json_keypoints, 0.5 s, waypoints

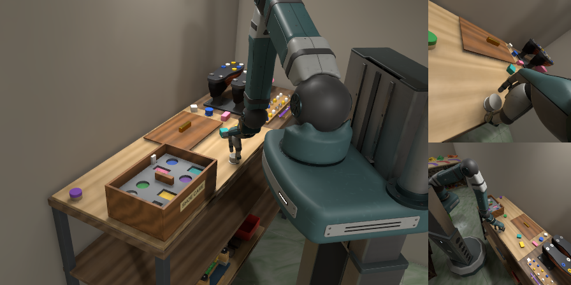R 94 -478 43, 0 -2 -100, 4 -100 2, 38, tips 15 10 125, 15 82 125, 7 44 74. Base. Camera 419 673 774, -18 -85 -50, -98 19 4
{"arm": {"points": [94.5, -475.6, 163.0, 93.1, -449.2, 42.4, 95.6, -506.7, 43.6], "thumb": [15.3, 10.0, 124.6], "index": [15.4, 81.6, 125.4], "middle": [6.6, 43.5, 73.7]}, "base": [0.0, 0.0, 0.000]}

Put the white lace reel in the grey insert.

{"arm": {"points": [94.7, -475.2, 157.8, 93.4, -453.1, 37.2, 95.5, -502.6, 38.3], "thumb": [15.1, 18.6, 124.6], "index": [15.2, 74.8, 125.4], "middle": [6.6, 43.3, 73.2]}}
